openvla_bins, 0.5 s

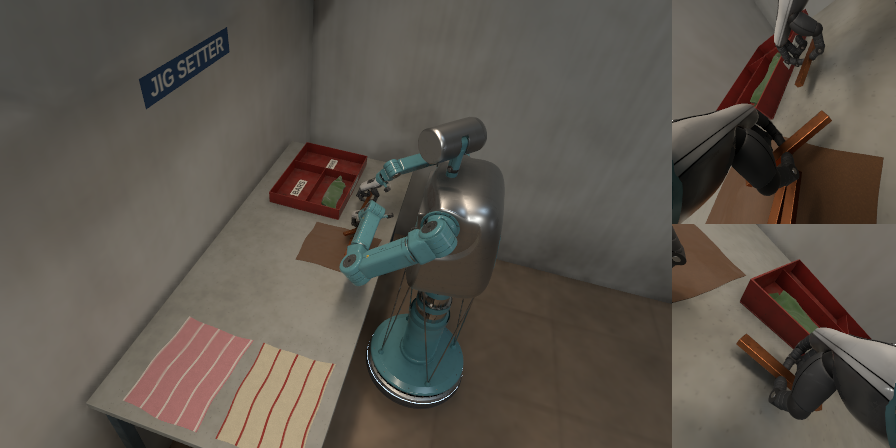R 145 -101 2038, 1 77 64, -94 -22 27, 4, tips 18 33 106, 18 59 108, 7 44 63. L 95 30 1877, -6 74 66, 49 60 -63, 4, tips 18 -33 107, 18 -59 108, 6 -44 63. Base. Camera 1292, 6 -75 -66

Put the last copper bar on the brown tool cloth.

122 137 114 125 128 116 0 127 128 129 128 128 128 128 129 128 121 146 110 135 89 89 0 128 128 128 128 128 128 128 128 128 128 128 128
